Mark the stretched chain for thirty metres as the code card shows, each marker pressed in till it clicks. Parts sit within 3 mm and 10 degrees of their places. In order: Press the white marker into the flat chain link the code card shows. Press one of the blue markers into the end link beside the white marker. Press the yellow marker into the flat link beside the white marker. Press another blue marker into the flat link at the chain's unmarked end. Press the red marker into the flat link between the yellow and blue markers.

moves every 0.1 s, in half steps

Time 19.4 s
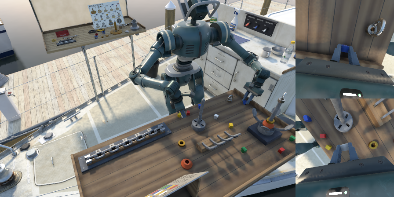C542 R547706444537593502506500400023e479673498 L662729491471595487458500591023e693693570

L495472498500506500500
L482450491500510500500
L467436484500514500500
L449434475500518500500
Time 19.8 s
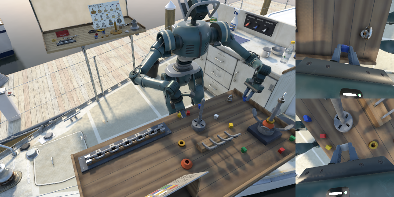C542 R547706444537593502506500400023e479673498 L658718489470595489466500594023e693690565

L433446467500518500500
L424458463500518500500e475476430
L421468460500516500500e472472429
L420476458500516500500e471468432
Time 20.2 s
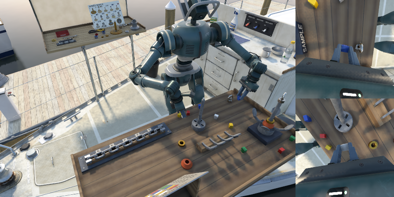C542 R547706444537593502506500400023e479673498 L642710481469595493478500598023e687685550

L418482459500516500500e463474433
L426484462498516501500
L436488468498516501500
L451492476500514500500
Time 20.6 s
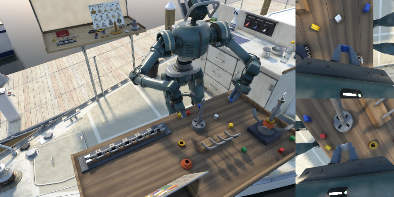C542 R547706444537593502506500400023e479673498 L627707474468595497490500600023e679681538

L467496484500512500500
L482498491
L493498495498504501500
hold
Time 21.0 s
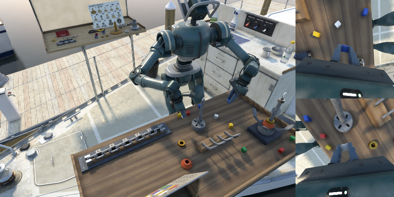C542 R547706444537593502506500400023e479673498 L623706472467595498495500600023e675680534

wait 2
B500499500
B499497501
L498500501 B499495502
L498500501 B498493503
